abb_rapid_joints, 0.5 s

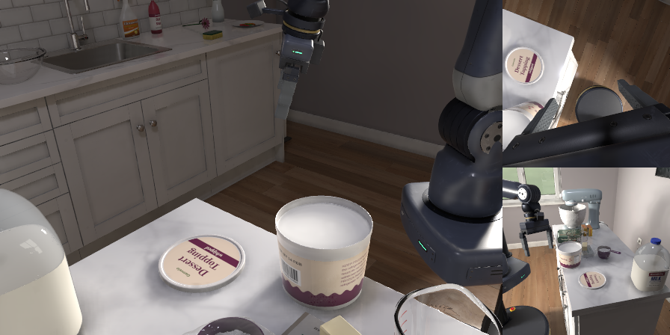R joints -8 5 91 -11 72 18, 440 11 223, 24 -15 -96, -15 -98 12, 110. Torso joints 479. Camera 526 815 487, -2 -89 -45, -100 5 -5
MoveAbsJ [-7.7,4.5,91.0,-11.0,72.3,17.5], vmax, fine, tool0;
g_MoveTo 110.0;
Set_torso [479.2];

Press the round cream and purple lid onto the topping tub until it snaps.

MoveAbsJ [-16.5,7.0,99.9,-24.4,46.9,45.1], vmax, fine, tool0;
